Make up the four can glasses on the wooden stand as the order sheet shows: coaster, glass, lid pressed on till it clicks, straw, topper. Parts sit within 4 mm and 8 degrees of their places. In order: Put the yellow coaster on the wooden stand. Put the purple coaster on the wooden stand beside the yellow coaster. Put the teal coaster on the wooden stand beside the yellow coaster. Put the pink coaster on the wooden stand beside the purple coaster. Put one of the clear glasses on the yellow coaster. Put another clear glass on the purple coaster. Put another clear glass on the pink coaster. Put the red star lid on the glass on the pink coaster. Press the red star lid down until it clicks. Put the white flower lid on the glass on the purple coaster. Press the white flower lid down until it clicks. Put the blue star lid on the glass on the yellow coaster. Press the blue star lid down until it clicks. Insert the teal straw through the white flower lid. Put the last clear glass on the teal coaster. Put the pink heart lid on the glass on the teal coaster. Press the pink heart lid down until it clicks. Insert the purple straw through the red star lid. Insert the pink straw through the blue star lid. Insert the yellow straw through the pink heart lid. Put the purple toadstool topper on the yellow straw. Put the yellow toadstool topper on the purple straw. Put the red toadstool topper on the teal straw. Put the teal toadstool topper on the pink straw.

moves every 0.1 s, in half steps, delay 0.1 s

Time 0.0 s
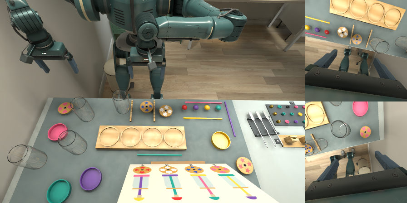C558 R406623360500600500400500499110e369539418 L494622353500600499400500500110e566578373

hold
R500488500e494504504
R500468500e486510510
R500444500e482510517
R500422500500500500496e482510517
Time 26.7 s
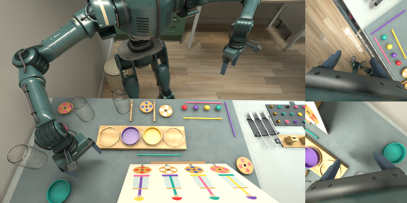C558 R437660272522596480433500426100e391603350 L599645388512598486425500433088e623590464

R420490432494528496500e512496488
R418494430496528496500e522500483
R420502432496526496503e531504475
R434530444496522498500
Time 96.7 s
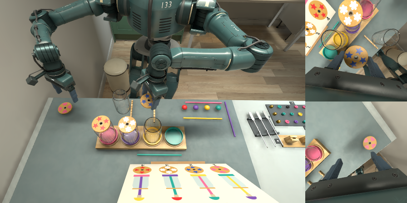C558 R408645342492598484411501546087e376604416 L497632328485598491449500586068e580585343

L517486405498466500500
L516520418498470500500
L511542448500482500500
L503546478500492500500
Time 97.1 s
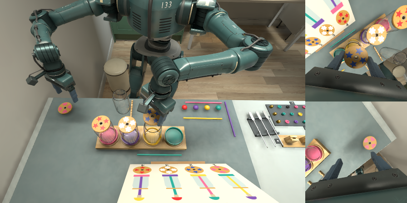C558 R408645342492598484411501546087e376604416 L500631309487598488431500572068e578583343

L500530496
L500512502
hold
hold
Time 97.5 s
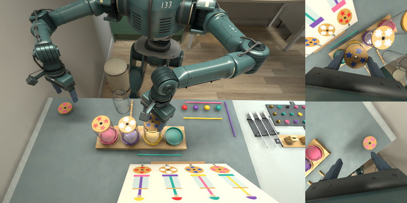C558 R408645342492598484411501546087e376604416 L500636308487598487429500571068e578586343

L500504500
L500506498
L500510498
L500512500
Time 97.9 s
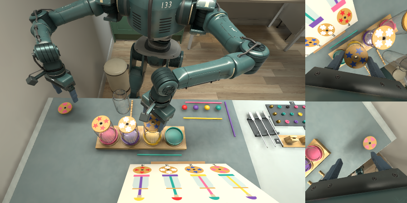C558 R408645342492598484411501546087e376604416 L500637308487598487429500571068e578586343

L500514500
L500514500
L500510500
hold
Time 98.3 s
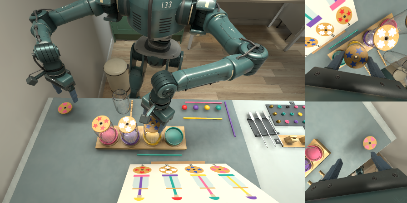C558 R408645342492598484411501546087e376604416 L500640308487598487429500571068e578588343

hold
hold
L500500500500500500510
hold
hold
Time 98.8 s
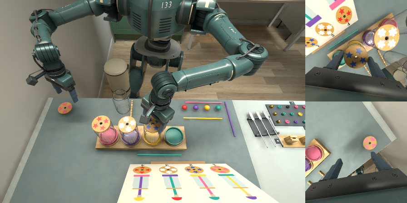C558 R408645342492598484411501546087e376604416 L500640308487598487429500571076e578588343

hold
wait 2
L500486500
L500476500500500500488
L498482498
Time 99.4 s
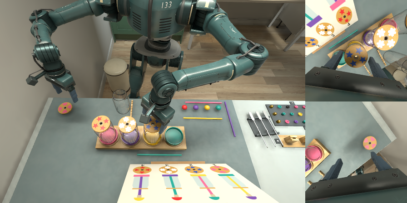C558 R408645342492598484411501546087e376604416 L500638308487598487429500571078e578587343

L496496496500500498478
L496500494
L496500494500500500490
L496500496
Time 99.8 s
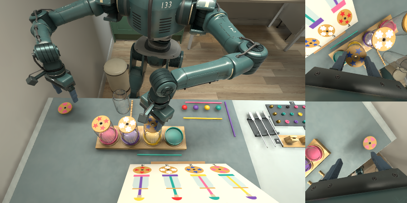C558 R408645342492598484411501546087e376604416 L500637307488598487429501571049e576586342

L496504498
L498514498
L500524500
L502528500
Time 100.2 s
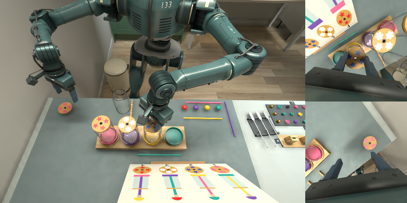C558 R408645342492598484411501546087e376604416 L499638306487598487429500571048e576587342

L502536500
L502538500
L502536500502500498500
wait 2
L502520500
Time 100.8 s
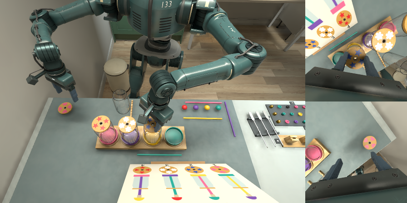C558 R408645343492598483411501546087e376604416 L499638306487598486429500571048e576587342

L502506500
L500492500
L500480500
L500480500
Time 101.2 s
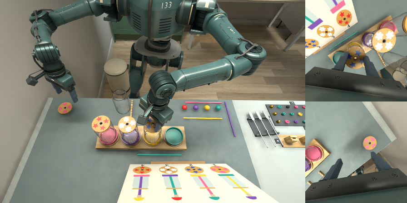C558 R408645342492598484411501546087e376605416 L499637306488598487429500571048e576586342

hold
hold
hold
L500474500
L502448500500498500500
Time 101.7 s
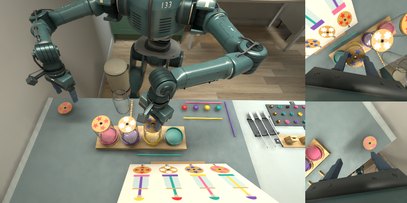C558 R408645342492598484411501546087e376604416 L499635306488598487429500571048e576585342

L506430498504488502500
L510432496508476504497
L514462492512468506500
L516496492514466506500
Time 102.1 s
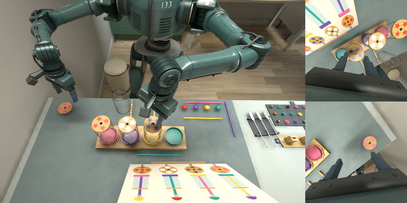C558 R408645342492598484411501546087e376604416 L500621306487599489422496562045e576580343

L518518491514464506500
L518522491512464506496
L516522492512464506500
L516522492514464506500e510506502
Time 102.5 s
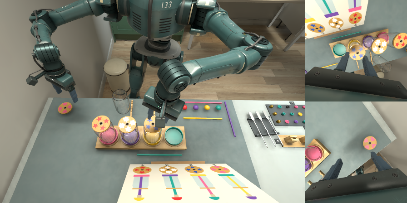C558 R408645342492598484411501546087e376604416 L504625304485599496409488539041e578583343

L516522492514464506500
L516520490512464506496
L516522492512464506500
L516522492512464506500
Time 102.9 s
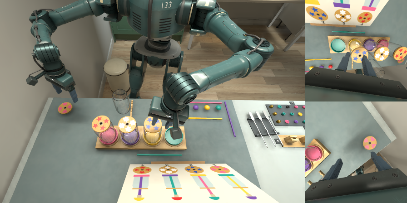C558 R408645342492598484411501546087e376604416 L507629302481598501402481511037e580585344

L516522492514464506500
L516520492514464506497
L516520490512464506500
L516522490512464506500
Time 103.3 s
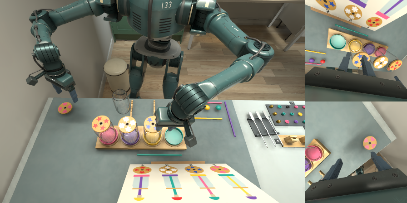C558 R408645342492598484411501546087e376604416 L511634300476597505404477483034e583588344

L514522490514464506500
L514522492514464506496
L516520490512464504500
L516520490512464506500
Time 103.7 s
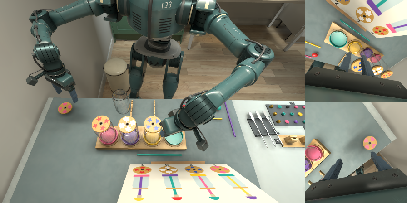C558 R408645342492598484411501546087e376604416 L514639298470595508414477456030e586591345

L516522490512464506500
L516522490512464506496
L516520490514464506500
L514520490514464506500
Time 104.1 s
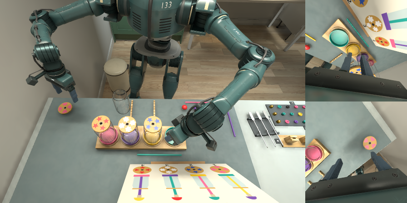C558 R408645342492598484411501546087e376604416 L517642296465593508427478435026e588593346

L514520490512464506500
L516522490512464506497
L516522490512464506500
L516520488512464506500
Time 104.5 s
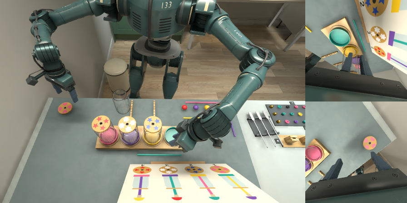C558 R408645342492598484411501546087e376604416 L520647293458591507451484414023e592597348

L516520488514464506500
L516520488514464506496
L516522488512464506500
L516528488512464506500e514506510
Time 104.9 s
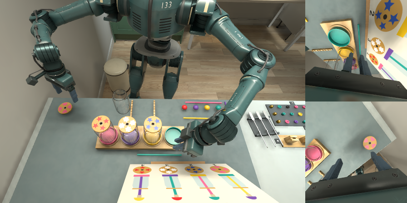C558 R408645342492598484411501546087e376604416 L524652290453588504477492403019e595599349

L514552490512468504500
L512574492510474504500
L506574496506484502500
L502556498
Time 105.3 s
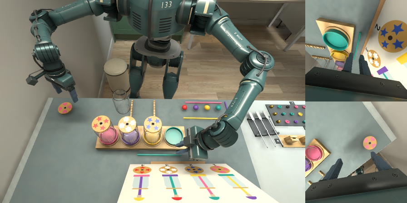C558 R408645342492598484411501546087e376604416 L526664288450587501498500400019e595604350

L500530500
hold
hold
hold
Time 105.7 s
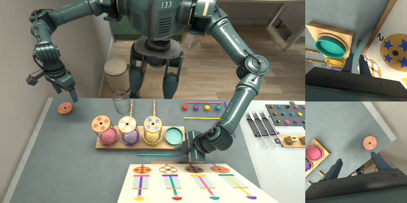C558 R408645342492598484411501546087e376604416 L526669288450587500499500400019e594606350

L500500500
L500504500
L500510498
L500514496
L500516496
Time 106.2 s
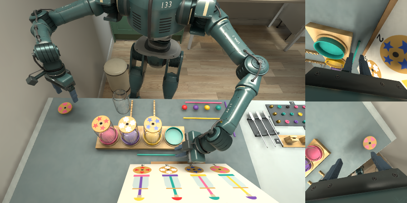C558 R408645342492598484411501546087e376604416 L527671288450587500499500400019e593607350

L500522498
L500530500
L498532502
L500528500
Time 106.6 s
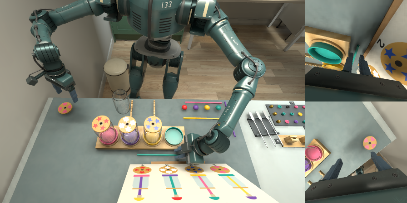C558 R408645342492598484411501546087e376604416 L526676288450587500499500400019e592609350

L500520500
L500510500
hold
hold
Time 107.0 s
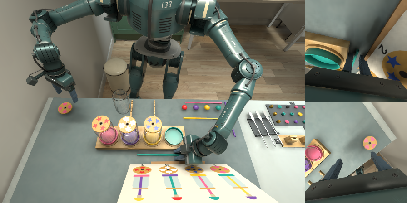C558 R408645342492598484411501546087e376604416 L526679288450587500499500400019e591611350

L500500500500500500481
hold
hold
hold
hold
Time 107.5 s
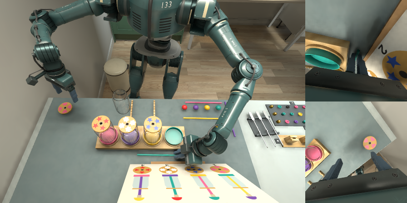C558 R408645342492598484411501546087e376604416 L526679288450587500499500400007e591611350

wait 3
L500474500
L500446500
L498416500498500500500
L498400502498502498500
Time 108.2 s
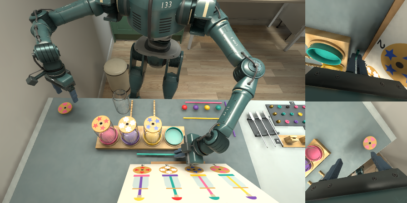C558 R408645342492598484411501546087e376604416 L526672288450587500499500400006e594606350

L494390502498504496500
L492388504496504494500e508440496
L488388506494506490500e502440496
L486392506492508488500e494448492
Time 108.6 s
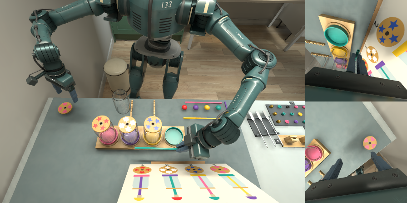C558 R408645342492598484411501546087e376604416 L525652288452588499497497400006e596598350

L484414506492510490500e488458492
L488440506494508490500
L492470504
hold
